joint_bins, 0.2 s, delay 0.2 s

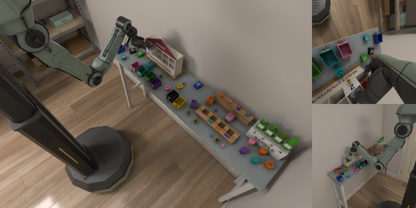R joints -11 17 109 2 -94 -104, 659 82 154, 66 -43 -62, -3 81 -59, 38, tips 20 17 149, 20 96 150, 8 52 89, -13 48 80. Torso joints 689. Base. Camera 72 -767 1008, 34 44 -83, 77 -63 -2

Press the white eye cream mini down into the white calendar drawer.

128 129 121 128 134 128 85 128 128 128 128 128 128 128 128 128 128 128 128 128 128 128 128
